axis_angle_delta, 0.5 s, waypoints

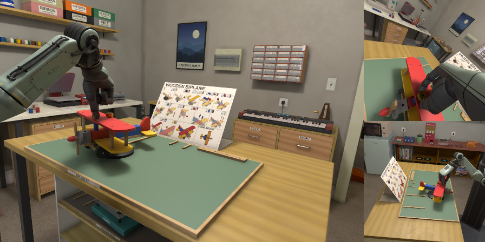R 333 -307 172, 1 0 -100, 89 -45 0, 5, tips 10 39 148, 30 72 150, 8 54 84, -14 50 74. Base. Camera -495 -254 332, 89 -41 -22, -40 -91 5

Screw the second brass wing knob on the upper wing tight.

position: 0.0 0.0 0.0; gripper: 0.1; thumb: 1.1 -0.1 -0.1; index: -0.9 0.1 -0.1; middle: 0.0 0.0 0.0; ring: 0.0 0.0 0.0
base: 0.0 0.0 0.0
